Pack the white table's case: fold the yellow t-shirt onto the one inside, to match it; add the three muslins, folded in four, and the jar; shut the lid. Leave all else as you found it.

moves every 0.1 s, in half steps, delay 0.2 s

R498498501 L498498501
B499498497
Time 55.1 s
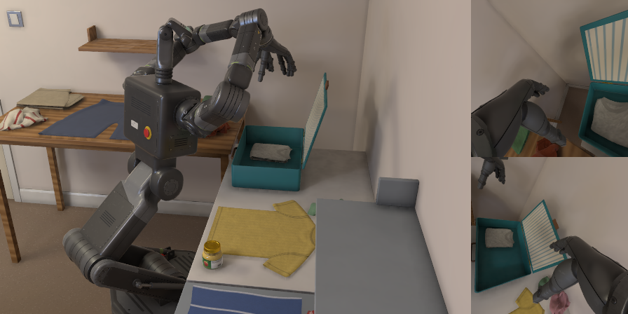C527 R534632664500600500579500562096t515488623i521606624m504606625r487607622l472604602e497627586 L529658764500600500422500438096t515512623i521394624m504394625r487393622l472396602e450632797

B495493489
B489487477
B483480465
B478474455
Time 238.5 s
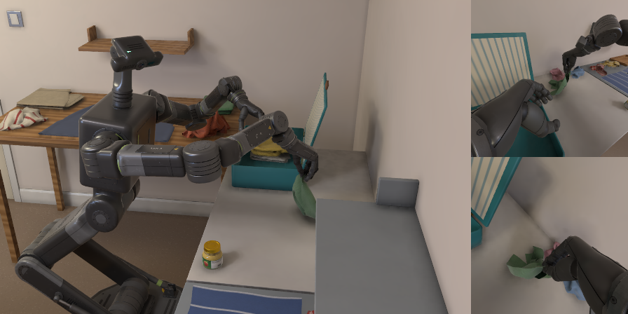C527 R557699611504600500600496509000t515542625i522549625m504551625r488547622l472549610e478656549 L516688669490577437405512529044t515483624i521423625m504423625r487423622l472421609e457705752

R445416470501508487500e466456458
R445414475499508487500e466456464
R446416479500512489500e471460475
R448414482500514489500e472454485
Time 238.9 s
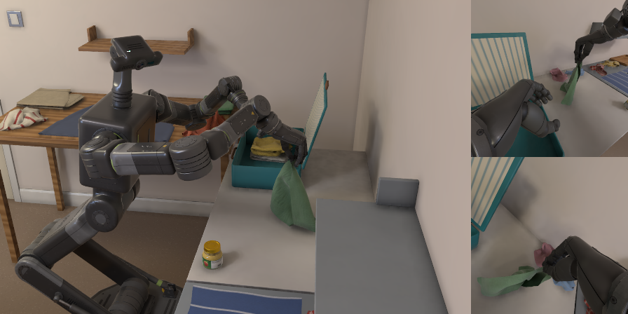C527 R547682605514599501599486503000t515542625i522549625m504551625r488547622l472549610e471647539 L516688669490577437405512529044t515483624i521423625m504423625r487423622l472421609e457704752

R446414485500518489500e473450492
R445414488499518492500e474446500
R444412490499520492500
R458432493500514494500
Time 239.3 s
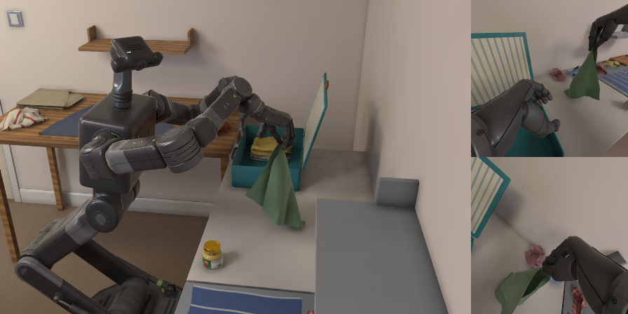C527 R537666602522598499597478494000t515542625i522549625m504551625r488547622l472549610e465639535 L516688669490577437405512529044t515483624i521423625m504423625r487423622l472421609e457705752

R477464496
R494490496500502500500
hold
hold
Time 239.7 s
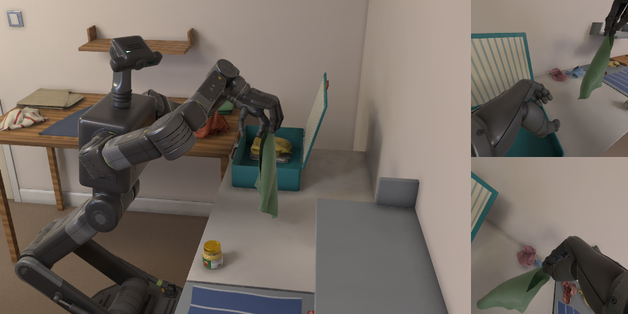C527 R529653601526596496595474485000t515542625i522549625m504551625r488547622l472549610e461631535 L516688669490577437405512529044t515483624i521423625m504423625r487423622l472421609e457705752

hold
R496498500
hold
hold
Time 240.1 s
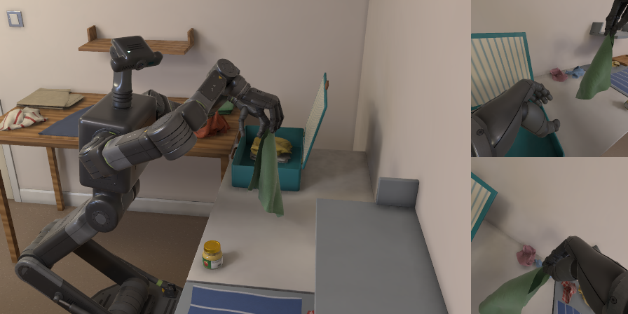C527 R530653600526597496595474485000t515542625i522549625m504551625r488547622l472549610e461631535 L516688669490577437405512529044t515483624i521423625m504423625r487423622l472421609e457705752

hold
hold
hold
hold
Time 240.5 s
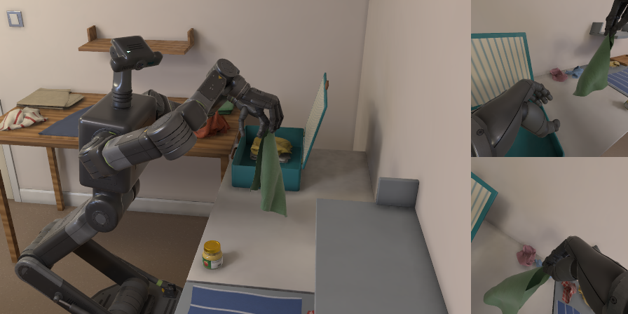C527 R530653601526597496595474485000t515542625i522549625m504551625r488547622l472549610e461631535 L516688669490577437405512529044t515483624i521423625m504423625r487423622l472421609e457705752

hold
hold
hold
hold
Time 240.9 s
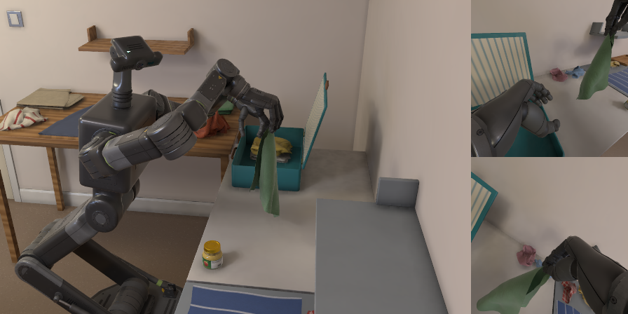C527 R530653601526597496595474485000t515542625i522549625m504551625r488547622l472549610e461631535 L516688669490577437405512529044t515483624i521423625m504423625r487423622l472421609e457705752

hold
hold
hold
hold
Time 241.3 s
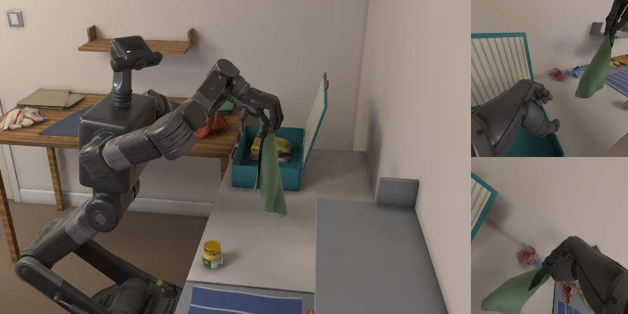C527 R530653601526597496595474485000t515542625i522549625m504551625r488547622l472549610e461631535 L516688669490577437405512529044t515483624i521423625m504423625r487423622l472421609e457705752

hold
hold
hold
hold
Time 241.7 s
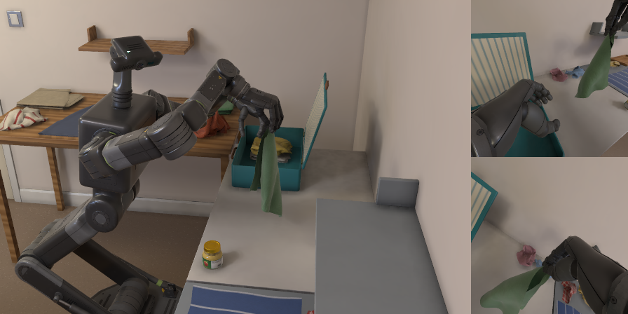C527 R530653601526597496595474485000t515542625i522549625m504551625r488547622l472549610e461631535 L516688669490577437405512529044t515483624i521423625m504423625r487423622l472421609e457705752

hold
hold
hold
hold
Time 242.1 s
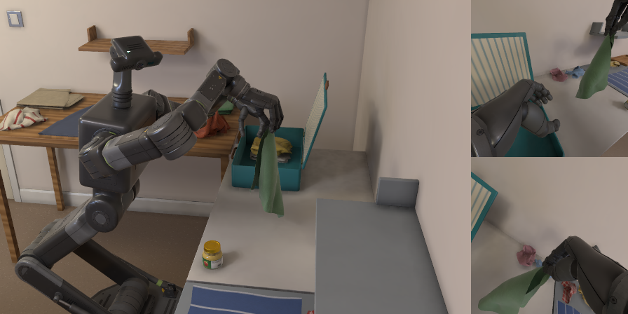C527 R530653601526597496595474485000t515542625i522549625m504551625r488547622l472549610e461631535 L516688669490577437405512529044t515483624i521423625m504423625r487423622l472421609e457705752

hold
hold
hold
hold
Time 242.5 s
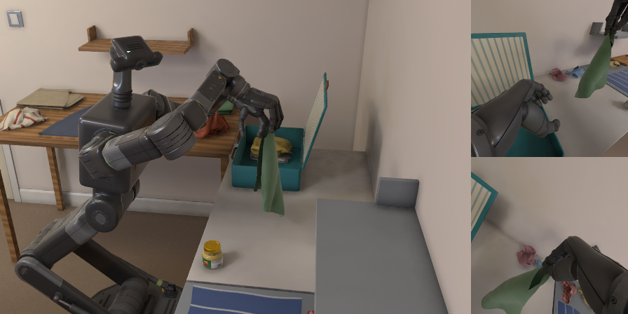C527 R530653601526597496595474485000t515542625i522549625m504551625r488547622l472549610e461631535 L516688669490577437405512529044t515483624i521423625m504423625r487423622l472421609e457705752

hold
hold
hold
hold
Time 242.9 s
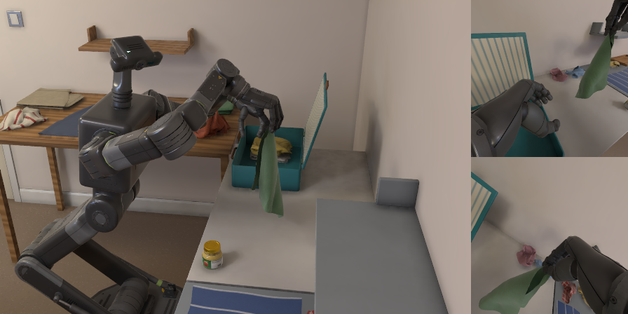C527 R530653601526597496595474485000t515542625i522549625m504551625r488547622l472549610e461631535 L516688669490577437405512529044t515483624i521423625m504423625r487423622l472421609e457705752

hold
hold
hold
hold
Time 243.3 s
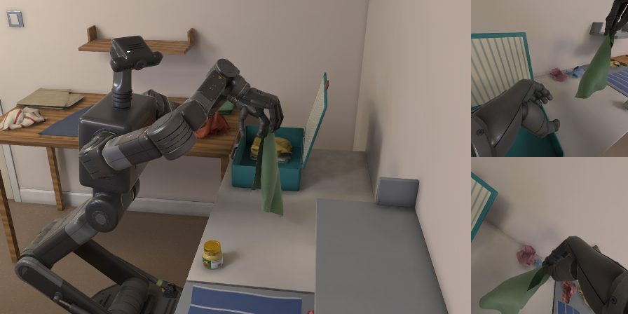C527 R530653601526597496595474485000t515542625i522549625m504551625r488547622l472549610e461631535 L516688669490577437405512529044t515483624i521423625m504423625r487423622l472421609e457705752

hold
hold
hold
hold
